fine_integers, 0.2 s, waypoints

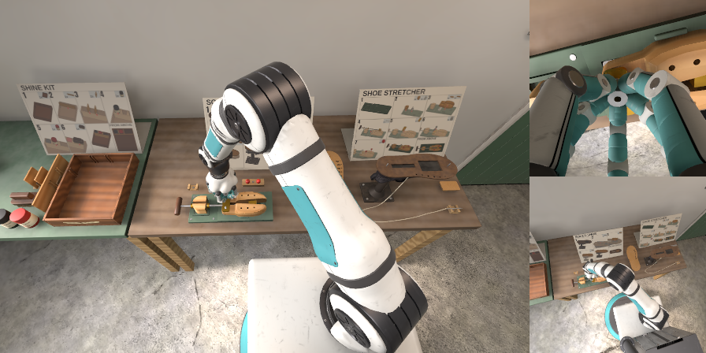R 473 317 81, 2 -1 -100, -93 -38 -1, 14, tips 0 -15 146, 14 -5 147, 9 12 147, -8 12 146, -14 -5 147. Base. Camera 12 187 917, 54 -2 -84, -3 -100 0
47279,31747,8054,-26024,17528,-254,1372,0,-1541,14580,1410,-489,14720,892,1171,14689,-827,1185,14634,-1396,-462,14681,0,0,0

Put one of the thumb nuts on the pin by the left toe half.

47260,31738,7644,-26016,17536,-252,0,0,-843,14137,186,-15,13991,186,234,14083,-174,358,14103,77,-168,13877,1,3,0
